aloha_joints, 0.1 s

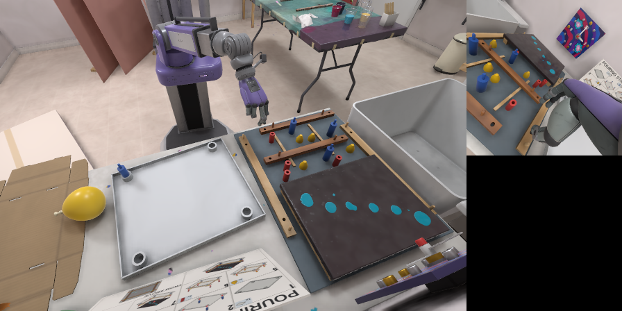R joints -24 103 75 -5 -66 8, 649 262 140, 0 0 -100, 96 27 0, 46, tips 15 17 122, 24 78 123, 6 78 123, -8 31 79, -18 32 70. Torso joints 513. Base. Camera 1220 81 639, -64 10 -76, 19 98 -3
[-0.412, 1.804, 0.075, -0.090, -1.159, 0.148, 0.49, 0.015, 0.017, 0.122, 0.024, 0.078, 0.123, 0.006, 0.078, 0.123, -0.008, 0.031, 0.079, -0.018, 0.032, 0.070, 0.513, 0.000, 0.000, 0.000]

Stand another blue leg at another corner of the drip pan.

[-0.506, 1.794, 0.095, -0.118, -1.156, 0.193, 0.49, 0.015, 0.017, 0.122, 0.024, 0.077, 0.123, 0.006, 0.077, 0.123, -0.009, 0.031, 0.077, -0.018, 0.032, 0.071, 0.513, 0.000, 0.000, 0.000]
